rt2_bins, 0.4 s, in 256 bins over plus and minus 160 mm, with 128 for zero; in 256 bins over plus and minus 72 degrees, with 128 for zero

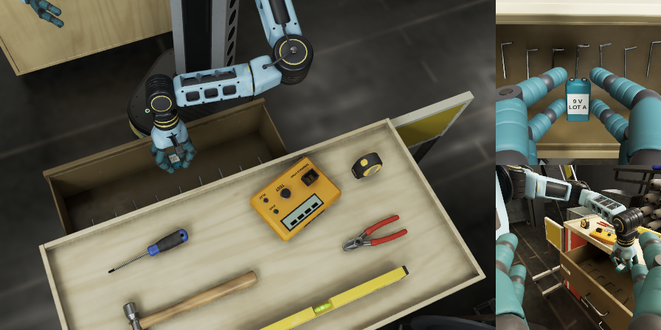R 371 -90 1115, -18 98 -7, 98 19 7, 112, tips 19 -66 131, 19 66 131, -19 66 131, -19 -66 131. L 517 254 855, 21 24 -95, 76 -65 0, 20, tips 19 18 131, 19 -19 131, -19 -20 132, -19 19 131. Camera 1000 600 2083, -41 -13 -90, -44 90 7

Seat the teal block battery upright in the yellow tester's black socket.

0 128 128 128 128 128 128 0 128 128 128 128 128 128 128 128 128 128 128 128 161 171 141 140 117 127 209 128 128 128 128 128 128 128 129 127 128 128 127
